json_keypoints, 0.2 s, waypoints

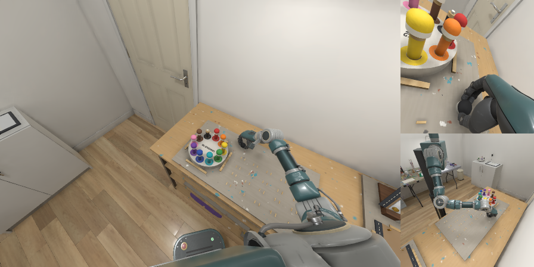R 530 -362 31, 0 0 -100, 94 34 0, 22, tips 15 28 124, 24 65 125, 6 65 125, -10 40 63, -21 39 57. Base. Camera 127 -19 716, 62 -11 -78, -19 -98 0
{"arm": {"points": [529.1, -361.9, 151.4, 509.7, -369.0, 31.3, 549.3, -354.5, 31.5], "thumb": [15.0, 28.0, 123.9], "index": [23.6, 65.0, 125.3], "middle": [6.1, 65.4, 124.8], "ring": [-9.6, 39.9, 63.3], "little": [-21.3, 39.3, 57.0]}, "base": [0.0, 0.0, 0.000]}

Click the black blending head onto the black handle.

{"arm": {"points": [534.4, -357.8, 171.4, 521.8, -362.3, 51.4, 547.4, -353.0, 51.5], "thumb": [18.0, 55.0, 113.9], "index": [21.6, 51.0, 121.3], "middle": [5.2, 51.4, 119.8], "ring": [-9.6, 39.9, 60.3], "little": [-20.2, 39.3, 55.2]}}
